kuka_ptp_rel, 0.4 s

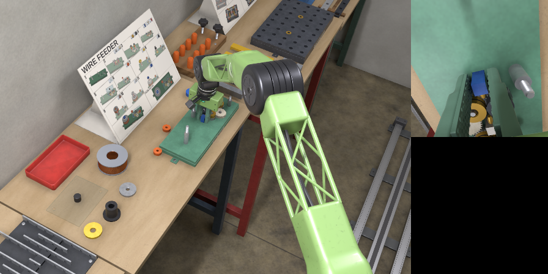R joints 13 64 65 0 51 -133, 1061 -232 28, 0 0 -100, 86 51 0, 21. Torso joints 717. Base. Camera -18 574 1352, 55 -42 -72, -53 -85 9

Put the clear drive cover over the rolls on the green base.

PTP_REL {A1 0.00, A2 -0.79, A3 0.14, A4 0.00, A5 0.62, A6 0.00}
GRIP(27.9)
